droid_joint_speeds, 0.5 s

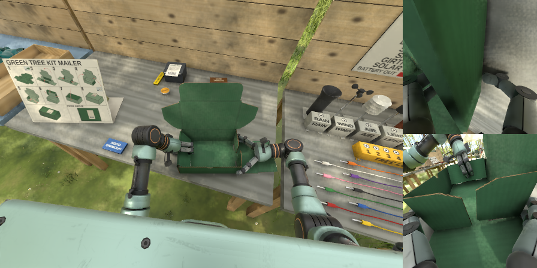R joints 13 11 67 88 -98 -4, 454 -98 33, -10 98 -19, 99 7 -14, 126, tips 0 -94 133, 12 98 131, -12 97 132. L joints -5 -5 116 19 -95 -83, 443 124 22, 26 -40 -88, 0 91 -41, 42, tips 0 29 130, 12 -31 132, -12 -30 132. Torso joints 711. Base. Head 7 56. Camera 123 8 660, 55 7 -83, 12 -99 0

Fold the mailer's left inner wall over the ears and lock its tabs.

[0.03, -0.02, -0.05, -0.03, -0.03, -0.02, 0.00, 0.000, 0.004, 0.001, 0.000, 0.001, 0.000, 0.000, -0.002, 0.002, -0.01, 0.03, -0.01, 0.03, 0.02, 0.01, 0.87, 0.000, -0.018, -0.006, 0.000, 0.015, -0.005, 0.000, 0.016, -0.007, 0.000, 0.000, 0.000, 0.000, 0.00, 0.00]
